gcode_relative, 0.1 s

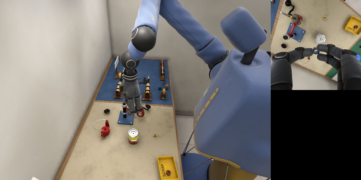R 509 169 217, 0 1 -100, -62 79 1, 9, tips 0 -18 159, 15 12 160, -15 14 161. Camera 327 718 781, 22 -76 -61, -96 -28 0

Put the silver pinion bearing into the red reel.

G91 G1 X-2.3 Y-25.2 Z-0.8 A-0.1 B0.0 C-4.5 S0.0
